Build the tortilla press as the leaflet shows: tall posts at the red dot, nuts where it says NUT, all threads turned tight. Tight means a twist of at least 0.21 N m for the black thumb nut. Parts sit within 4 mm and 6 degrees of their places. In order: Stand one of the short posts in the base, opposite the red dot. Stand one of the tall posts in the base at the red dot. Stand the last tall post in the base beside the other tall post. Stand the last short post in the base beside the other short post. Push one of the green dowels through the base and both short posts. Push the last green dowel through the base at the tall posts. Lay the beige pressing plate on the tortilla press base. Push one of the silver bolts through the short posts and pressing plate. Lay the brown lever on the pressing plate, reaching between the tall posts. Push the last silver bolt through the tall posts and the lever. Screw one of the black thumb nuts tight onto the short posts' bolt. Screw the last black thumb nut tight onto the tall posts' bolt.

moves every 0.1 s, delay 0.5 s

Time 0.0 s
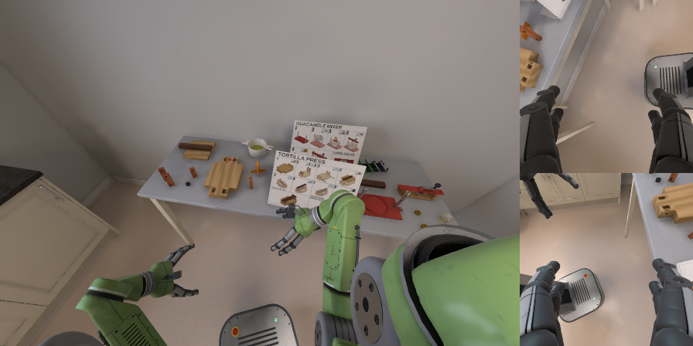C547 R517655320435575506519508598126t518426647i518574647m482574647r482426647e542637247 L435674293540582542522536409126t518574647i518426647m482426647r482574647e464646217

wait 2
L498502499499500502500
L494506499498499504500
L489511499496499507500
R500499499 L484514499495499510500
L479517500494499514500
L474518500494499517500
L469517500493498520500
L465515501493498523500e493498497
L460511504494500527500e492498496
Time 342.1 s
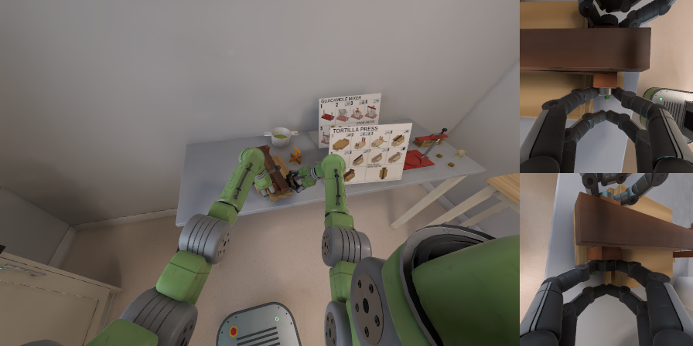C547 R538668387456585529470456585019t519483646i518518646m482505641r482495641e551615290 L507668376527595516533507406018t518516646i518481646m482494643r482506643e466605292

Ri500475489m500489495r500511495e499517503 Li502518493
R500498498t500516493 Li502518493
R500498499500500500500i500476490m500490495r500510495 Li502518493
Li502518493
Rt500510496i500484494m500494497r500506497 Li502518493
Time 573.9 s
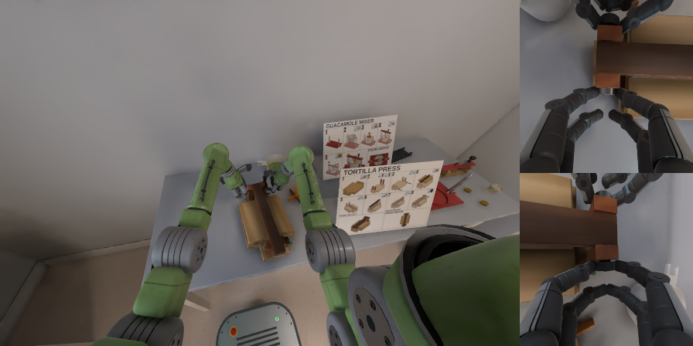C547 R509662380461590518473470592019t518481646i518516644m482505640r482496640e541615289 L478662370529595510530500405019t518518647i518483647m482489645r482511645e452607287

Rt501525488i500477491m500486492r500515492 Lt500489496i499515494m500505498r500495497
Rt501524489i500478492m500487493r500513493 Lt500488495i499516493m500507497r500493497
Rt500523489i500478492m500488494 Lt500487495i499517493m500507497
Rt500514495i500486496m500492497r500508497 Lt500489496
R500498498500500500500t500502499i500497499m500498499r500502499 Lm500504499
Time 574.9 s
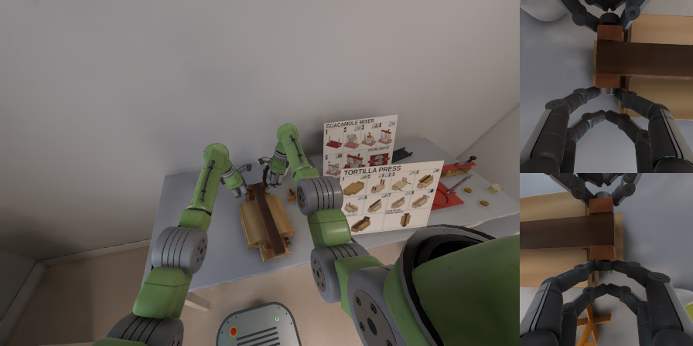C547 R509662379474594479472513595020t518480647i518516644m482506642r482495642e535595316 L479662369529595509530500405018t518517647i518483647m482493643r482506643e452607286

R500500495528500509500t500497499i500507501m500513503r500487503 Lt500492497i499512496m500499500r500501500
R500500496526500508500t500499500i500506502m500513504r500486504 Lt500494498i499510497m500498501r500503501
R500500497520500506500i500502502m500509503r500490503 Lt500495498i499508497m500496501r500504501
R500500498513500504500m500506502
R500500499506500502500r500497501 Li499508497m500497501r500503501
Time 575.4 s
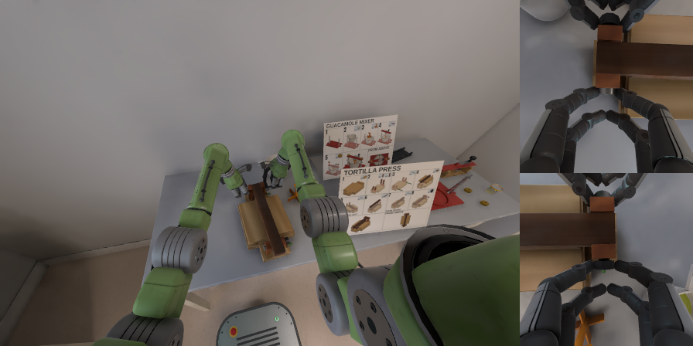C547 R510661380467595501472490595026t518476647i518519644m482508641r482492642e538602305 L478662370529595509530500405018t518517647i518483647m482493644r482507643e452607286

Re501526501 Lt500494498i499510497m500501500r500499500
Lt500490496i499515494m500506497r500494498
Rr500499500 Lt500488495i499517493m500509496r500491496
Lt500489496i499516494m500506497r500494497
R499499497 Li499515494m500503499r500497499
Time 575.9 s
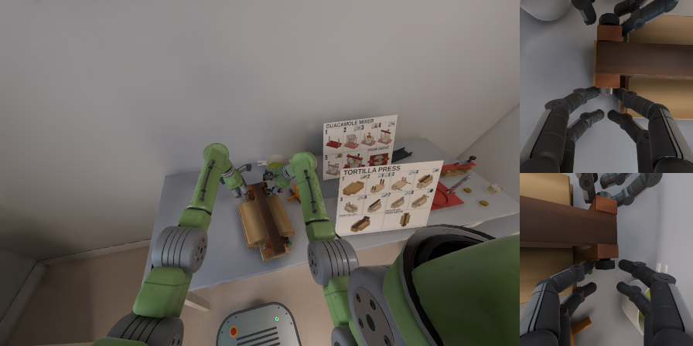C547 R510661380457584533475454585034t518475647i518525647m482523646r482477646e541616283 L478662370529595509530500405019t518517647i518483647m482489645r482510644e452607287

R499499496
R500499497501500500500 Lr500498500
Lt500490497i499514495m500502500
R500500499 Lt500491497m500501500r500499500
Li499513496
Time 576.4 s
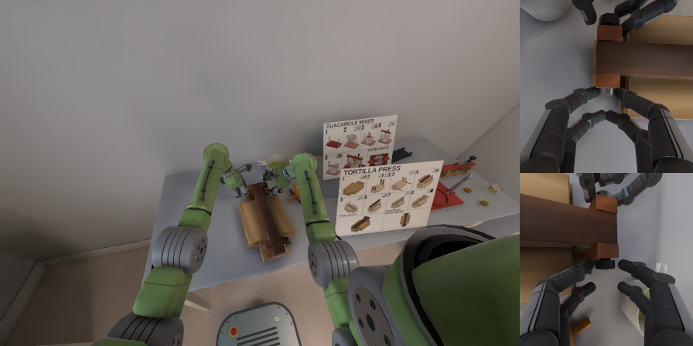C547 R510661380457584533475454585034t518475647i518525647m482524646r482475647e542617282 L478662370529595509530500405018t518517647i518483647m482493643r482506643e452607287

Rt501505500i500495500m500496500r500505500 Lt500489496i499516494m500503498r500497498
Lt500487495i499519492m500507497r500493497
Rt500506500i500495500m500496500r500505500 Li499519492
Rt500503499i500496499m500497499r500504499 Lt501486495i499520492m500507497r500493497
Rt500509496i500485494m500487495r500513495 Li499520492
Rt500516493i500475489m500477491r500523490
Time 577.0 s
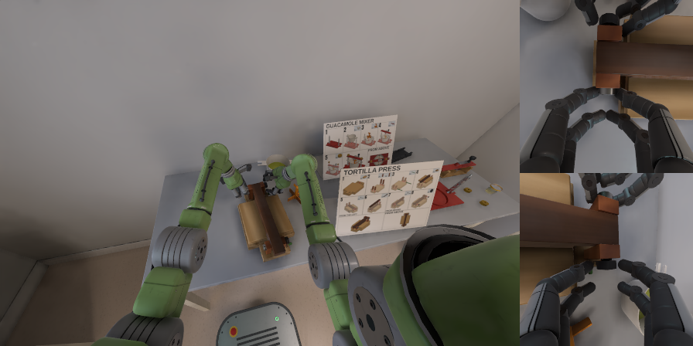C547 R510661379457584534475453585034t518475647i518525647m482524646r482475647e542617281 L478662370529595509530500405018t518517647i518483647m482493644r482507644e452607287

Rt500516493i500475489 Lt500488495i499518493m500505498r500495498
Rt500516494i500475490r500513495
Rt500513496i500480493m500496499r500504499 Lt500489495i499516493m500503498r500497498
Rt500510497i500483494m500499500r500501500 Lt500489496i499516494
Rt500507498i500487496m500503502r500497502 Li499517493m500504498r500496498
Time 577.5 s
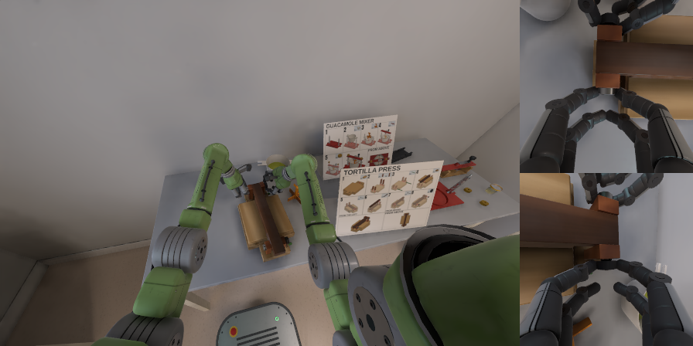C547 R510661379457584534475453585023t519481646i518520646m482515644r482486644e542617281 L478662370529595509530500405018t519517647i518483647m482494643r482506643e452607287

Rt500506498i500490497m500505502r500495502 Lt500486494i500521491m500508496r500492496
Rt500504499i500492498m500507503r500494503 Lt500484493i500523490m500510495r500490495
Rt500503499i500494498m500507502r500493502 L499498498
Ri500495499m500506502r500494502 Lt500484493
Rt500502499i500496499m500504501r500495501 Lt500483493i500524489m500510495r500489495
Rt500503499i500495499r500498501 Lm500511495
Rt500505499i500493498m500499500r500501500
Rt500509497i500487495m500493497r500507497
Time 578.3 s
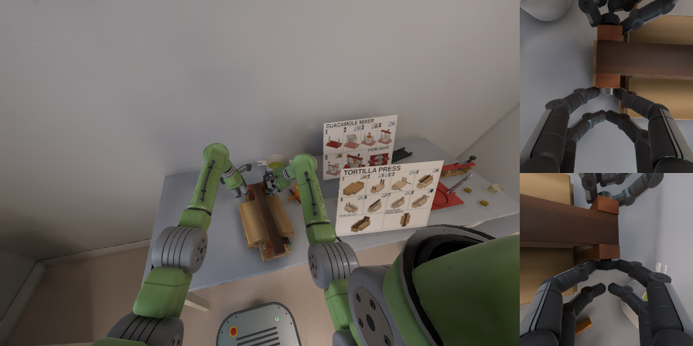C547 R510661379457584534475453585023t519481646i518520647m482511644r482490644e542617281 L478662370529595509530500405017t518517647i518483647m482494642r482506643e452607287

Rt500521491i500469486m500475488r500525488 Lt500484494i500523490m500510496r500491496
R500499498499500499500t500534481i500453469m500460473r500540473
R499498499495500498500t500541473i500445456m500459466r500541465
R499498499491500497500m500462469r500537468 Lt500486494i500521491m500507496r500493496
R499498500484500496500i500445456m500462469r500538468 Lt500487495i500519493m500505498r500495498
R499498501477500493500t500539475i500446457m500463470r500537470 Lt500489495i500517493m500504498r500496498
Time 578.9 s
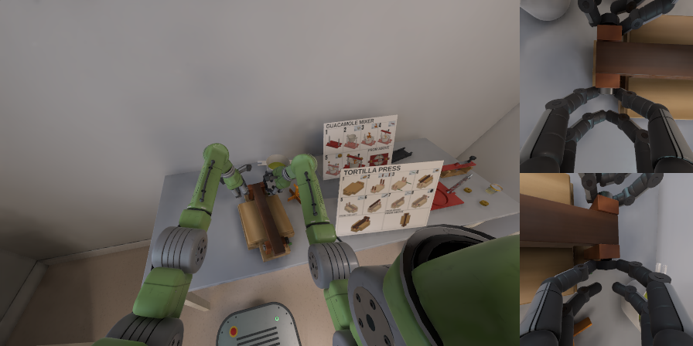C547 R510661379457584534475453585024t519481647i518520647m482515645r482486645e542617281 L478662370529595509530500405017t518516647i518483647m482494643r482505643e452607287

R499498502473500491500i500446458 Lm500503499
R499498501472500491500t500539474i500448460 Lt500489496i500516494r500497499
R499498500477500493500i500450463 Li500517493m500504498r500496498
R500498499483500495500i500452467m500464471 Lt500485494i500520491m500508496r500492496
R500497498490500497500i500453469r500536470 Lt500485494i500519492m500507496
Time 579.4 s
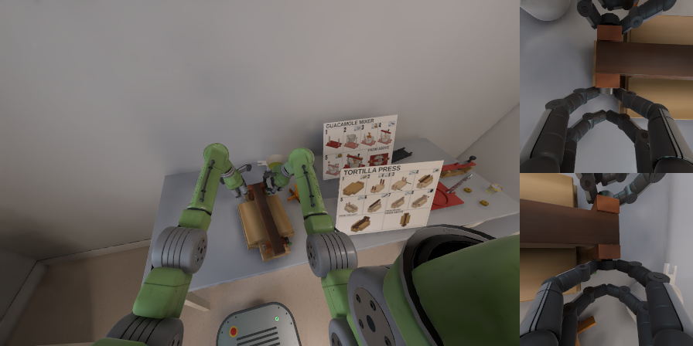C547 R509662379461589522473466590019t519483645i518518646m482505640r482496640e540613289 L478662370529595510530500405018t518516647i518483647m482494643r482506643e452607287

Lt500486494m500506497r500493497
hold
Lt500485494i499520492m500507497r500493497
Rt501536478i500458476m500468477r500532476 Lt500484494i499521491m500508496r500491496
Rt500517493i500480493m500485492r500515492
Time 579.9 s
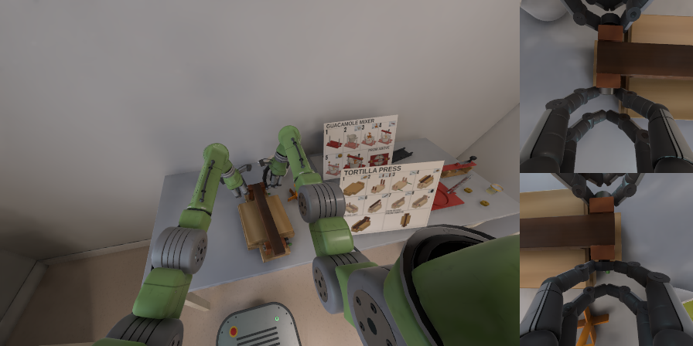C547 R510662379473595482471510595018t518481647i518515642m482505640r482496641e536596313 L479662369529595509530500405018t518517647i518484647m482494643r482506643e453607286

R500498498500500500500t500499500i500499500m500499500r500501500
Rt500499500i500501500m500501500r500499500 Lt500485494r500492497
R500499498500500500500t500499500r500499500 Lt500486494i499519492m500507497r500493497
R500500498t500499499i500501500m500501499r500499499 Lm500506497r500494497
Rt500496499i500503500m500504500r500496500 Lt501487495i499518493m500505498r500495497
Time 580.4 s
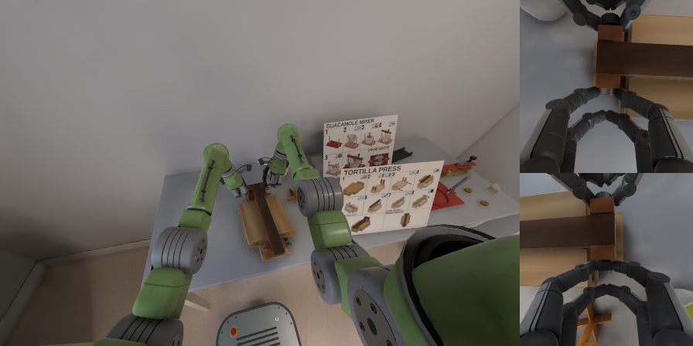C547 R509661379474594479471513595018t518481647i518515643m482505641r482496641e536595315 L479662369529595509530500405017t518517647i518484647m482494643r482506643e452607286

R500500498504500501500t500495499i500508502m500512503r500488503 Li499518493
R500500497509500502500t501497500i500510503m500514504r500486504 Li499518493
R500499497517500505500t501500500i500507502m500512504r500487504
R500499496524500507500i500502501m500508502r500492502
R500500495527500509500t500501500i500498500m500505501r500495501
R500499495528500509500i500498501m500503501r500497501
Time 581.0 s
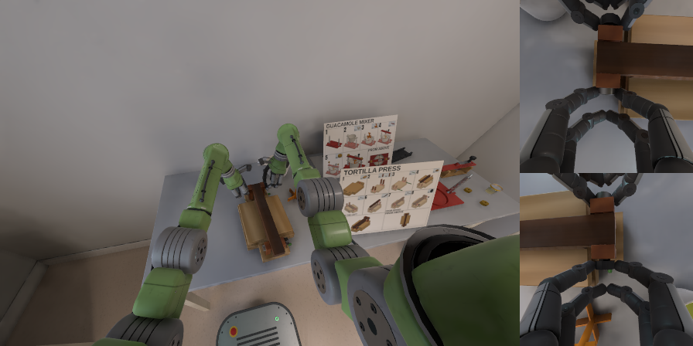C547 R510661379474594480472513595025t518477647i518519644m482508641r482492641e536595315 L478662369529595509530500405018t518517647i518483647m482494643r482506643e452607286

R500500497523500507500
R500500497517500505500 L500498499
R500501498510500503500
Re500528499
R500500499e499524506
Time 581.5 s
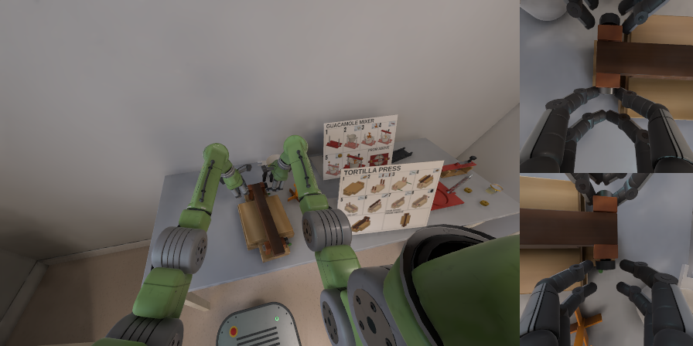C547 R510661379465593511472479594035t519475646i518526646m482523646r482477646e539608295 L478662370529595509530500405018t519517647i518483647m482494643r482506643e452607286

hold
Rt500501500i500498500m500499500r500502500
R500499498499500500500t500507500i500492500m500493500r500507500
Rt500509500m500492500r500508500 Lt500487495i500518493r500495498
R500499498499500500500t500509497i500486495m500487496r500513496
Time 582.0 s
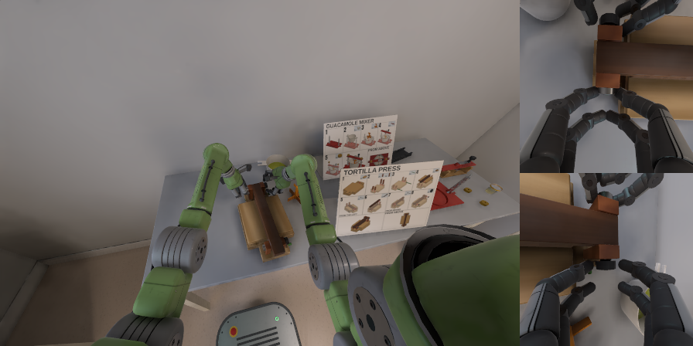C547 R510661379458584535475452584034t518475646i518525647m482525646r482475647e542617281 L478662370529595509530500405018t519517647i518483647m482494643r482506643e452607287

Rt500522490i500467483m500469484r500531484
Rt500535478i500450463m500455467r500545466
Rt500539474i500446457m500459466r500541465
R500497498496500499500t500540474i500445456m500462470r500538469
R500496499491500497500
R499496500484500495500
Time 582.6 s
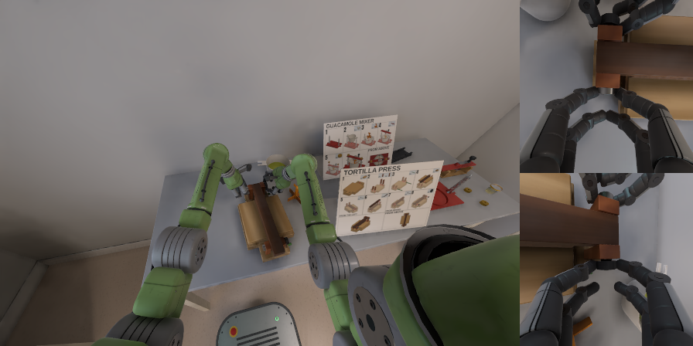C547 R510661379457584533475454585024t518481647i518521647m482517646r482483646e542617281 L478662370529595509530500405018t518517647i518483647m482494643r482506643e453607287

R499495500477500493500i500447457 Lt500488495i500517493m500504498r500496498
R499495501472500492500
R499494501471500492500
R499494500476500493500t501540473i500450462m500463469 Lt500487495i500518493m500505498r500494498
R500494499482500495500i500451464 Lt500486494i500519492m500507497r500493497
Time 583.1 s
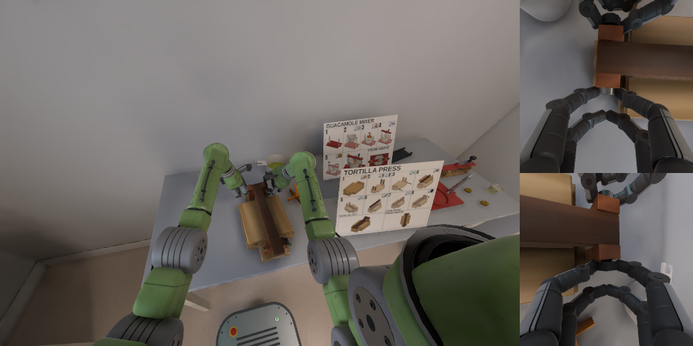C547 R510662379459587528474460588019t518483645i518518645m482504640r482496640e541615284 L479662369529595509530500405018t518517647i518483647m482494643r482506643e452607286

R500495498490500497500t501542471 Lt500485494
Re497512511 Lt500486494
Re499514505 Li500518492m500506497
Re499513505
hold
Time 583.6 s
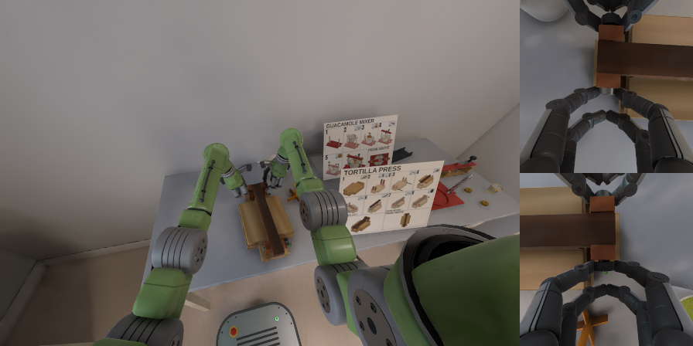C547 R510662379471595487472505596018t518481646i518515643m482504640r482496640e537598309 L479662369529595509530500405018t518517647i518484647m482494643r482506643e453607286

Rt500538477i500456472m500467475r500534475 Lt500488496i500516494m500505498r500494498
Rt500517493i500479492m500484492r500516492 Lt500495498i500507498m500502499r500498499
Rt500499500i500499500m500499500r500501500 L498498498501502500500t500501500i500499500m500499500r500501500
Ri500501500m500501500r500499500 Li500499500m500499500
Rt500499499i500501500m500501499r500499499 Lt500501500i500498500m500498500r500502500
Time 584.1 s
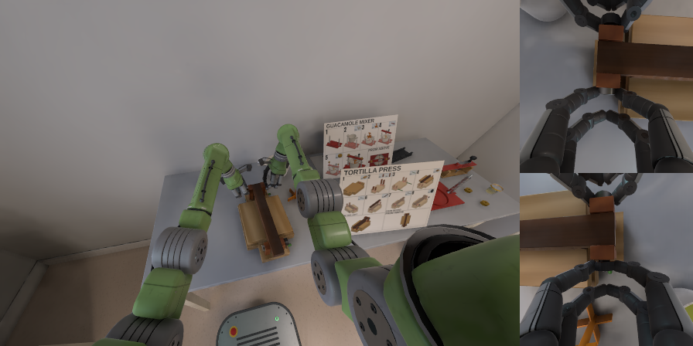C547 R510662378474594479472514595018t518481646i518515643m482504640r482496640e536596314 L479662369529595509530500405018t518517647i518484647m482494643r482506643e452607286

Rt500499499i500501499m500501499r500499499 Lt500502500i500498500m500498500r500502500
Rt500496500i500503500m500504500r500496500 Lt500504499i500496499m500495500r500505500
R500500498501500500500t500495500i500506501m500511503r500489503 Lt500506499i500495499m500489502r500511502
R500499498502500501500t500497500i500507502m500514504r500486504 Lt500503500m500488503r500512503
R499499498503500501500t501500500i500504502m500513504r500487504 Lt500501500m500490503r500510503
R499498498505500501500t500501500m500509503 Li500499500m500494502r500507502
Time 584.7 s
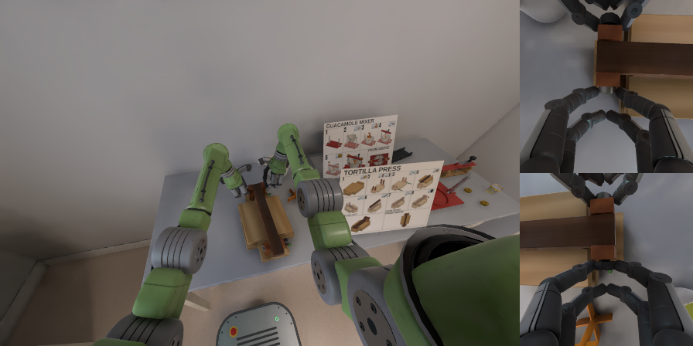C547 R510661379474594479472514595024t518478647i518518644m482507641r482493642e536596315 L478661370529595510528501404022t518519647i518481648m482492643r482508643e452607286

R500499498506500502500r500495502 Lm500496501
R500499498507500502500 L500499499
R500499498506500502500 L500499499499500500500
R500499498504499501500
hold
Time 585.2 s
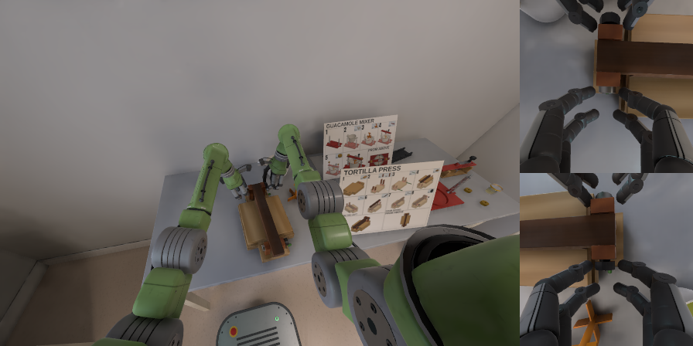C547 R510661379473594481472511595035t518474646i518525646m482520644r482480645e536597314 L478662370529595510528501404032t518524647i518476647m482480646r482519646e452607286

Rm500501500e500520501
hold
hold
R508499500501501497500 Lt500498500i500502500m500502500r500498500
R516500503502502494500 Lt500495500i500506500m500505500r500495500
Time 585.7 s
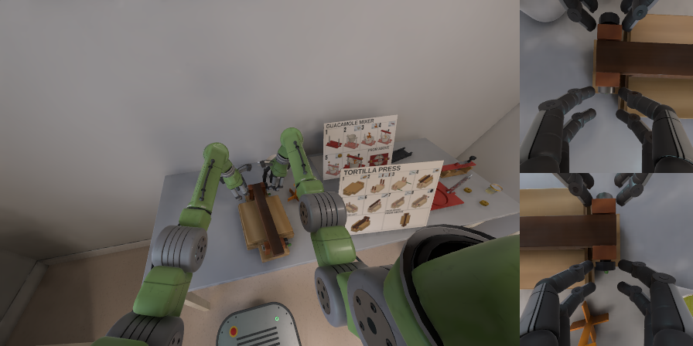C547 R510661379470595491472501596034t518475646i518525646m482524646r482476647e537601308 L478662370529595509528500404032t518524647i518476647m482477647r482523647e452607287

R515508507502502495500
R510517509502501497500 Lt500495500i500506500m500505500r500495500
R507524512 Lt500499499i500502499m500502499r500498499
R505528513 Lt500490496i500515494m500514494r500486494
R503528510 Lt500481492i500527487m500526488r500474488
R501525505 Lt500475488i500534481m500531483r500468482
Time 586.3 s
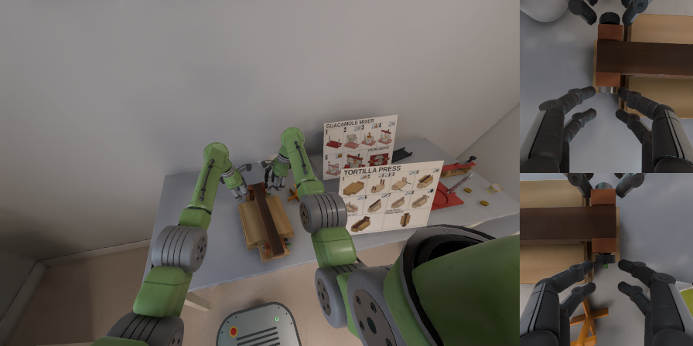C547 R513661380474596492473500596034t518475646i518525646m482525646r482476647e538602307 L478662370529595509528500404028t518522647i518478647m482478647r482522647e453607287

R498518501 Li500532483m500521488r500478488
R495510498 Li500533483m500520489
R493504497 Lt500482492i500525488m500513494r500487494
R494501496 Lt501489496i500516494m500504499r500496499
R496500497 Lt501490497i500514495m500503500r500497500
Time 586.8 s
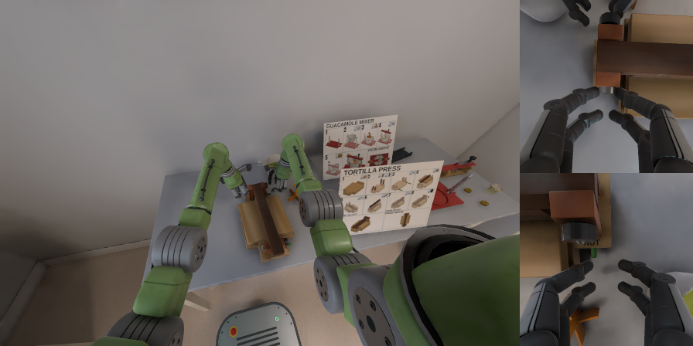C547 R517674386477597493473500596034t518475646i518525646m482525646r482476647e538606313 L478662370529595509528500404018t518518646i518484646m482493642r482507642e452607287

Lr500497499
Rr500499500e499507503 Lt500490497i500514495m500503499
Lt500491497i500513496m500502499r500498499
Lt500492497i500511496m500500499r500499500
R501498499500500500500t500499500i500501500m500501500r500497500 Lt500494498i500508498m500499500r500501500
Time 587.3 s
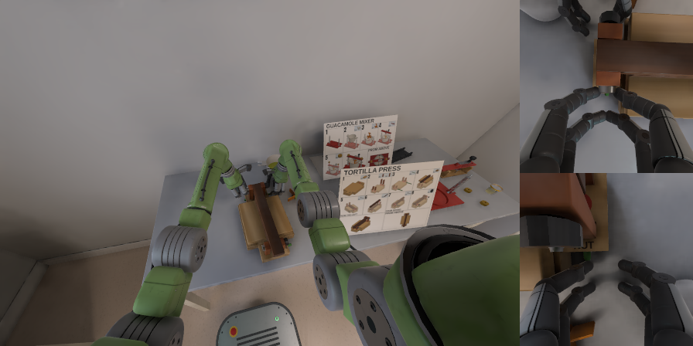C547 R515680386477597494474500596034t518475646i518525646m482525646r482476647e538608313 L478662370529595509528500404017t518517646i518484646m482494642r482505642e453607287

R504493500 Lt500498499i500503499m500501500r500499500
R506485500 Lt500501500i500499500m500501500r500500499
R505474500i500501500r500500501 Lt500501500m500499500r500501500
R503467499r500501500 L499497498t500502500i500498500m500498500r500502500
R502462500r500501500e501487503 L497490498t500502500i500498500m500497500r500503500
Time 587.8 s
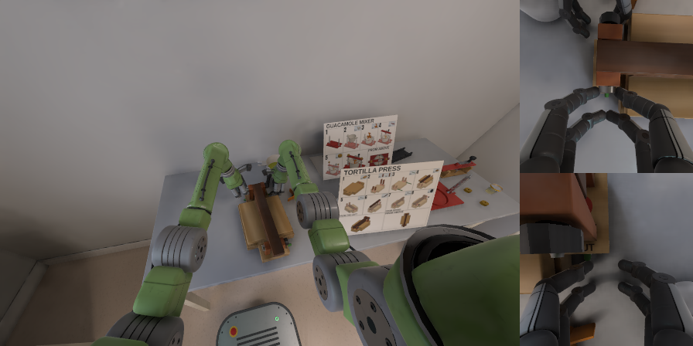C547 R515680386477597494474500596034t518475646i518525646m482525646r482476646e537609313 L478662370529595509528500404019t518518646i518483646m482493643r482507643e453607287

R502463499e501491503 L493481497t500505500i500494500m500492501r500508501
R501470499e500494504 L489470495m500488502r500512502e498492501
R500479499 L488463490i500496500m500488503r500512503e495485496
R500490499e500496505 L492465479m500491503r500509503
R500495499 L498469467r500506502
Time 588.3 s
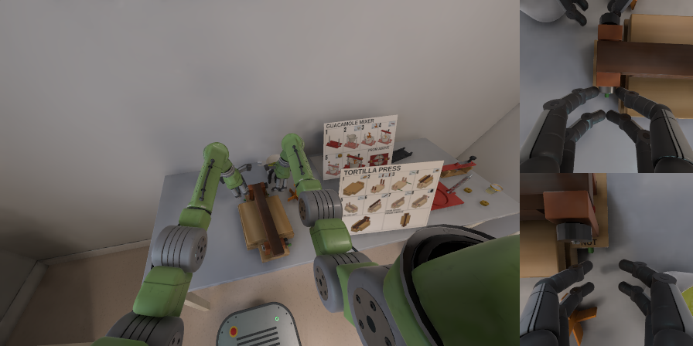C547 R517670387477597494474500596036t518474646i518526646m482526646r482473647e538605313 L478661370529595509528500404023t518520647i518481647m482492643r482508643e452607287

L503477457m500497501
L506478455m500498500r500502500e501507470
Re500499502 L505484463e501510477
L504490475e500508487
R499498500 L502494488e500500495
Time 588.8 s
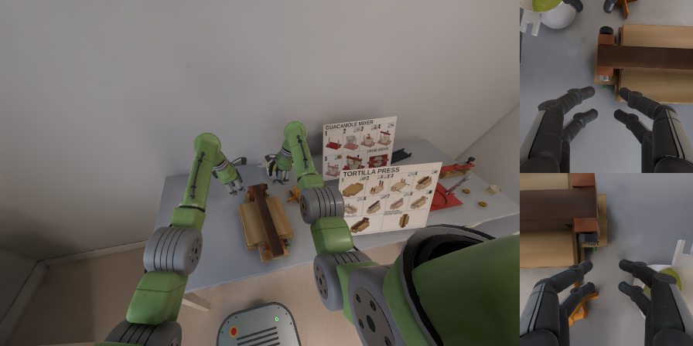C547 R518659387477597494474500596036t518474646i518526646m482526646r482474647e539603313 L474648366529595509528501404033t518525647i518476647m482479646r482521646e451604283

hold
L500499498
hold
L500499498
hold
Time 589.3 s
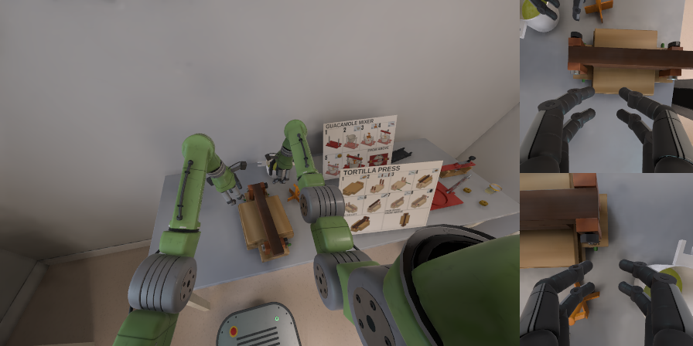C547 R518657387477597494474500596036t518474646i518526646m482526646r482474647e538602314 L476636348529595510529501404033t518525647i518476647m482476647r482524647e451604270

hold
hold
L500500499
hold
hold
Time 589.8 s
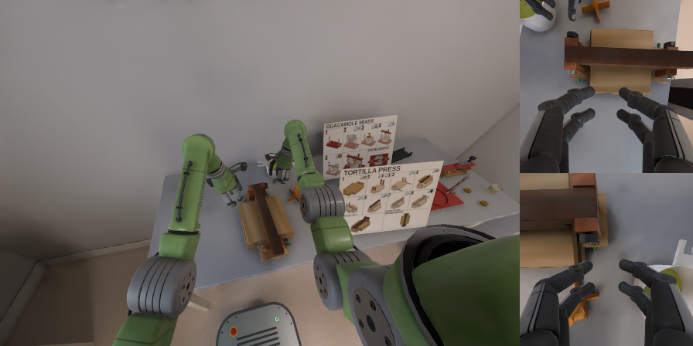C547 R518658387477597494474500596036t518474646i518526646m482526646r482474647e538602314 L476636346529595509528500404033t518525647i518476647m482476647r482524647e451604268

hold
R501496497502494500500t500504500i500495500m500496500r500505500 L504501506501502496500t500497499i500504499m500503499r500497499
R503493495504488500500 L511503515501504492500t500493498i500510497m500509497r500491497
R504489494506480500500t500504500m500496500r500505500 L519505526502507487500t500497499i500504499m500503499r500497499
R506487493508473500500t500504500i500495500m500496500r500505500 L526505533503509483500t500501501i500498501m500499501r500502501
R507485491510468500500t500504500i500495500m500496500r500505500 L528506537504509482500
R508485489510464500500t500504500m500496500 L526506535505508482500i500496501r500503501
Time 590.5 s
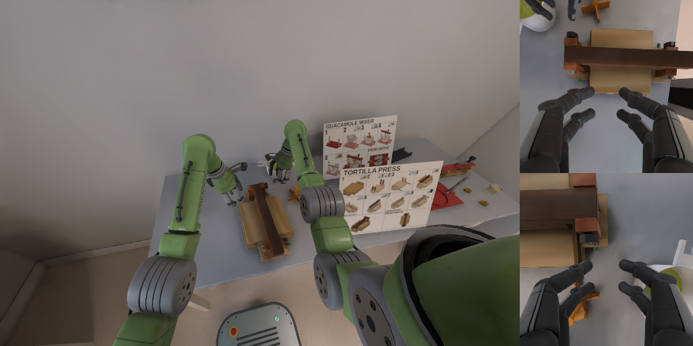C547 R518658387477597494473500596036t518474646i518526646m482526646r482474647e538602314 L477636346530595509528500404033t518525647i518476647m482476647r482524647e451604269

R509486487510463499500i500496499m500496499r500504499 L521504527505506486500
R509488487510462498500t500510496i500485494m500485495r500515494 L514502517504503490500
R508490486510462498500t500502499i500497499m500497499r500503499 L507500508502501495500
R508491485510462498500t500508497i500488496m500489496r500512496 L502500501501500498500
R508493485510462497500t500496502i500508503m500507503r500492503 L500499499501500499500
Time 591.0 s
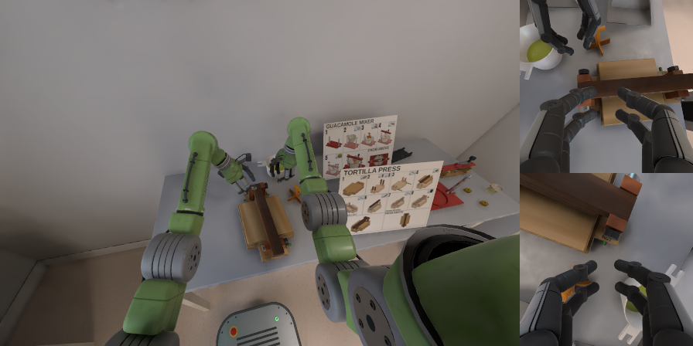C547 R521652384479598498434487574022t518481646i518518646m482520646r482482647e539604309 L489639362554584506514498401029t518523647i518478647m482478646r482522646e450605282

R508495485509462496500m500506503e502506486 Le500506502
R508496484509462496500e502503485
R508498484509463495500t500498501e502503483
R509499483509462495500t500499501e502505483
R508500482508462495500e502507484
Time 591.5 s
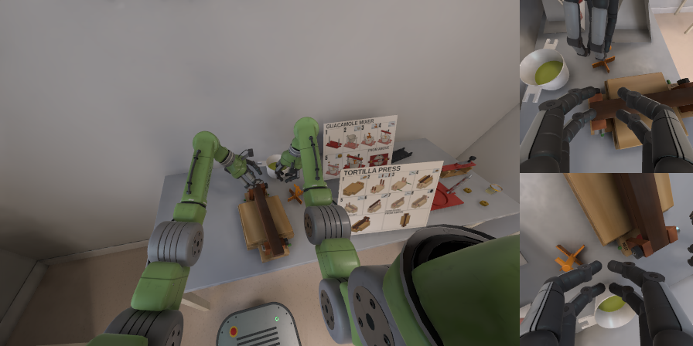C547 R526646377482598503402481511004t518488644i518508643m482510643r482492643e541608302 L495640369564576506509500400030t518523647i518477647m482478647r482523646e450605289

R508501482508462494500e502508483
R508502482508462493500
R508503482508462493500
R508506481507462492500e501514481
R508508481507462492500
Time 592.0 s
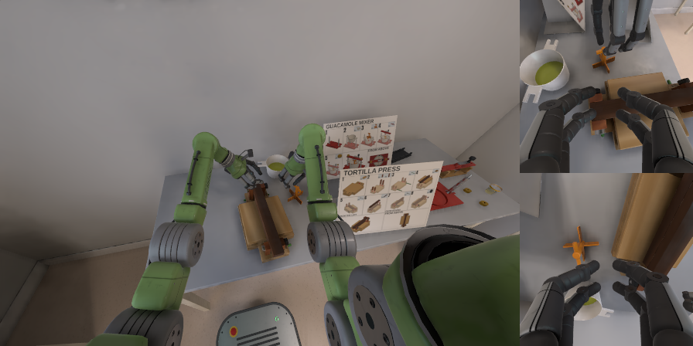C547 R530646370486599509418493444017t518483646i518517646m482517647r482483646e542612293 L495640369565576506509500400030t518523647i518477647m482478647r482523646e450606289

R508509481506463492500e501514479
R507510482506466492500
R506510484505471493500
R505508488503478494500
R503505492502486496500
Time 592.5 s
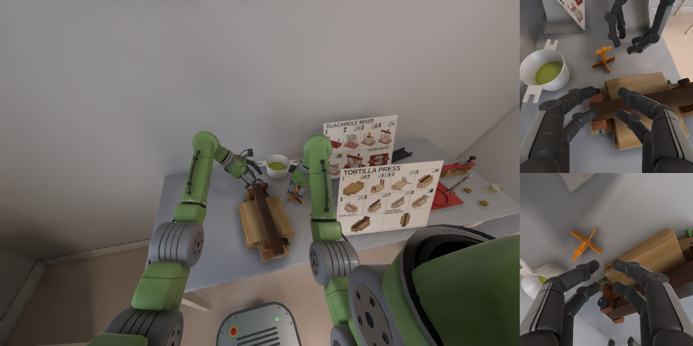C547 R535647361490598515473512404018t518483647i518517646m482517647r482483646e543618282 L495640369565576506509500400030t518523647i518477647m482478647r482523646e450606290

R501502496501493498500
hold
hold
hold
B497501500
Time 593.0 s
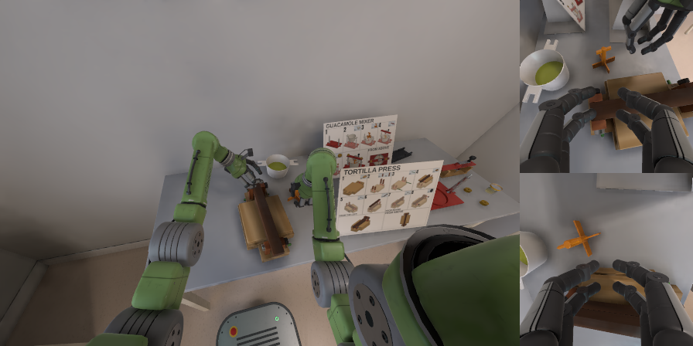C547 R538652354493598520525521406018t518483647i518517646m482517647r482483646e543626273 L495640370565576506509500400030t518523647i518477647m482478647r482523646e450606290

B486503500
B472507500
B458511499
B448513499
B442514499
R499498497 B441515500
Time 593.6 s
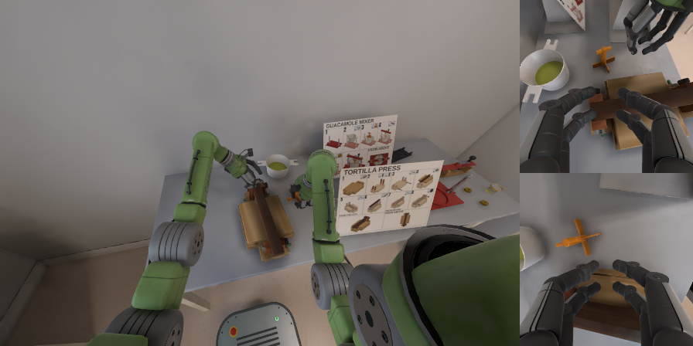C547 R539652353494598520529521407018t518483647i518517646m482517647r482483646e543627272 L495640369564576506509500400030t518523647i518477647m482478647r482523646e450606289

B445514500
B453512499
B465509499
B480505500
hold
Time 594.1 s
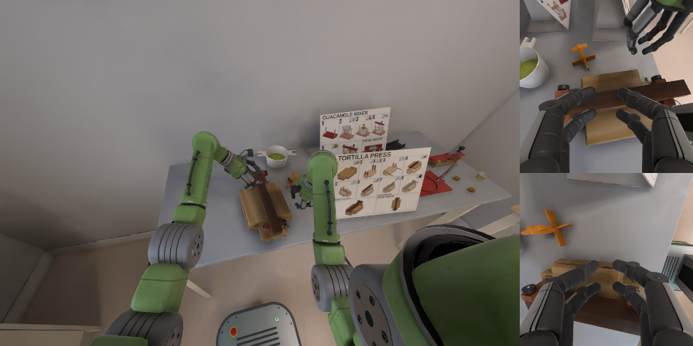C547 R539652352494598520529521407018t518483647i518517646m482517647r482483646e543627271 L495639369565576506509500400030t518523647i518477647m482478647r482523646e450606289

hold
hold
hold
hold
hold
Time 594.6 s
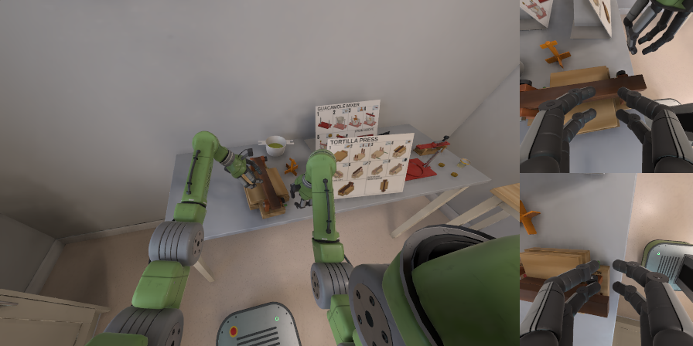C547 R539652354494598520529521407018t518483647i518517646m482517647r482483646e543627275 L495639371565576507509501400030t518523647i518477647m482478647r482523646e450606292

hold
hold
hold
hold
R502508504 L499507499
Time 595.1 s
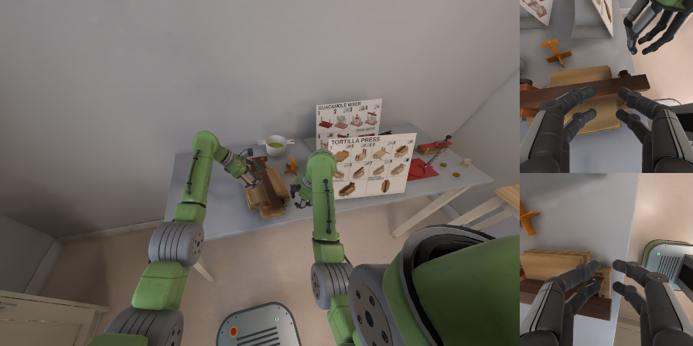C547 R539652352493598519529520407018t518483647i518517646m482517647r482483646e543626271 L495640369565576506509500400030t518523647i518477647m482478647r482523646e450606288

R504518508500501500500 L499516498
R506532514500502500500 L499528498
R507541517501503500500 L499535499
R504543513 L500538500500500501500
R500539506 L501535500
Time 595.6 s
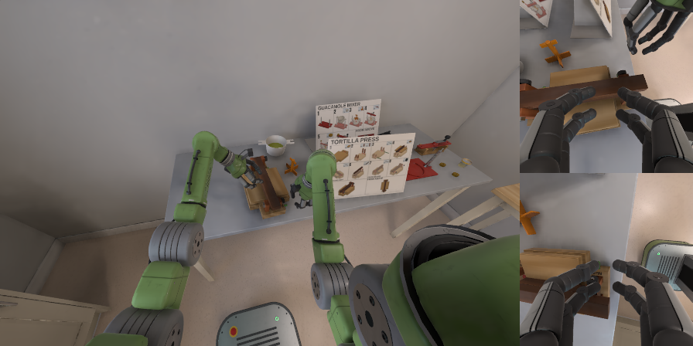C547 R539652353494598520529521407018t518483647i518517646m482517647r482483646e543627272 L495640370565576506509500400030t518523647i518477647m482478647r482523646e450606290

R497531500 L502528499
R497522497 L502522498
R497511497 L501514498
R498504498 L500509498
L499507498
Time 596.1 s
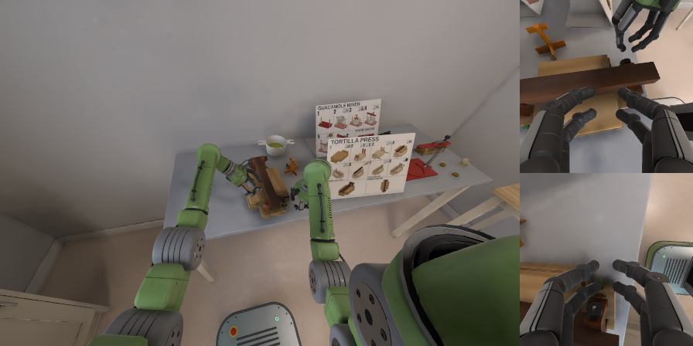C547 R541669360494598519526520406018t518483647i518517646m482517647r482483646e544634275 L494655370564576506509500400030t518523647i518477647m482478647r482523646e450612289

Lm500499500
R500500501 Lr500500501
hold
L499506498
Lm500498501
